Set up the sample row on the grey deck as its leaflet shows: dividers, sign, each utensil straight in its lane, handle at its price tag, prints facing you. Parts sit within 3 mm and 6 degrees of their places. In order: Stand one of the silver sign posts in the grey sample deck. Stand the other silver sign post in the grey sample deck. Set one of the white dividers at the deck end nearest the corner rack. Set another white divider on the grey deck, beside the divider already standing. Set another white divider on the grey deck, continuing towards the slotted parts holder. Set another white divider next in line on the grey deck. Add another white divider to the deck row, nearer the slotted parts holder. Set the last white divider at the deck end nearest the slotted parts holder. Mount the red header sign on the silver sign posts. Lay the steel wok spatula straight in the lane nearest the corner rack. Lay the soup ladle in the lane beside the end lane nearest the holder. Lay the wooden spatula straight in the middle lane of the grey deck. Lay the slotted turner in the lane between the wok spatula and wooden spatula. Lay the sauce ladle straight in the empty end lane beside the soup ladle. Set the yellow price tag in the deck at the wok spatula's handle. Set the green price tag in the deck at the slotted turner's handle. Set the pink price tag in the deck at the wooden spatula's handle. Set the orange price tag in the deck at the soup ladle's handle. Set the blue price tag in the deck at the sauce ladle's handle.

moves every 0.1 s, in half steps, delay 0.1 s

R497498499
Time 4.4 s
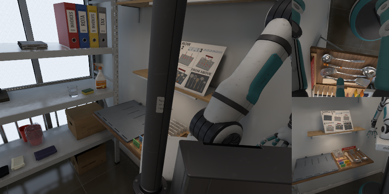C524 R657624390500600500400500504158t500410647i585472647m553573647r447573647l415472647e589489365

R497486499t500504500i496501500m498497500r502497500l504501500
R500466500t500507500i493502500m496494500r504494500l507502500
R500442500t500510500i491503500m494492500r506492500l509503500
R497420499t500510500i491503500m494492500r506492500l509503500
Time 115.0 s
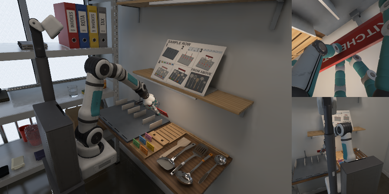C524 R519649545547578541559437551002t500491645i589471645m506507645r494507645l411471645e440549446

R454472607514500487500
R455472605514500487500
R458472600514500487500
R464474594512500486500
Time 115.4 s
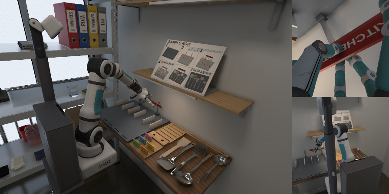C524 R509643568555569547552428545002t500491645i589471645m506507645r494507645l411471645e440552456

R481488576509500491500
R495500559505498496500
R506506547
R509508537
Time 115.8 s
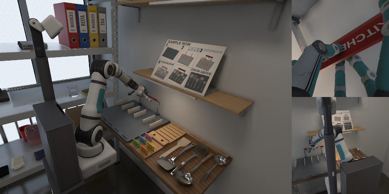C524 R505641586559562551547422541002t500491645i589471645m506507645r494507645l411471645e440556467

R507504520
hold
R500496496503500499500
Rt500519487m489489490r511490490
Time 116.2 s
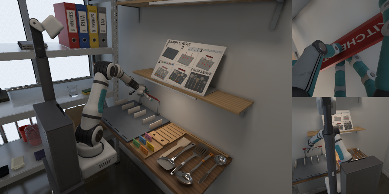C524 R506642592559562552546421541002t500491645i589471645m506507645r494507645l411471645e441559471

hold
hold
hold
R500498496
R501498494
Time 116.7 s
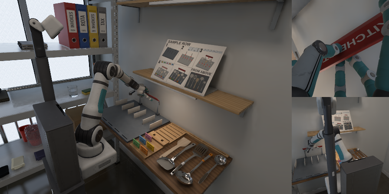C524 R506642592559561552546421540002t500491645i589471645m506507645r494507645l411471645e441559471

hold
hold
hold
R504506500499500502500
R508514502
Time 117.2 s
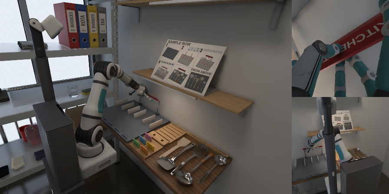C524 R506642592559561552546421540002t500491645i589471645m506507645r494507645l411471645e441559471

R506516501
R501510498t500514491m492491493r509492494
R500504496t500505497m497497498r503497498
Rt500499500m500501500r500501500
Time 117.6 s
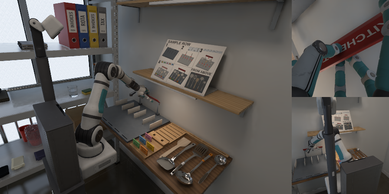C524 R507646592559562551547422541002t500491646i589471645m506507645r494507645l411471645e442560473

R499498497
Rt500500499m500500499r500501499
Rt500500499m500500499r500500499
Rt500499499m501502499r499501499
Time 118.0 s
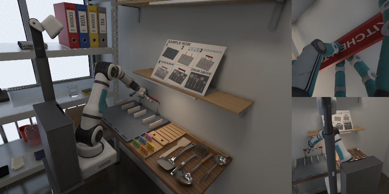C524 R507646592559562552547422541007t500489646i589471645m507508646r493509645l411471645e442560473

Rr500501500
Rt500499499
R503492499501500498500t500498500m501502500r499502500
R504486500502500497500r499501500
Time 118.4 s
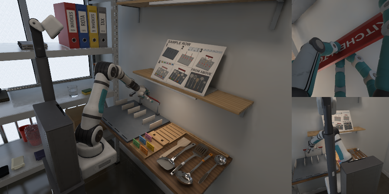C524 R507646592559562552547422541010t500487645i589471645m508510645r492510645l411471645e442560473

R506484501502500497500t500496501i511497494m502504501r497504501l489497494
R505484503504500497500i516495491r498503501l485495491
R507488504504500497500t500495501i516495490m503504501r497505501l485495491
R509490505504500497500t500498501i512496491m502502501r499503501l488496491
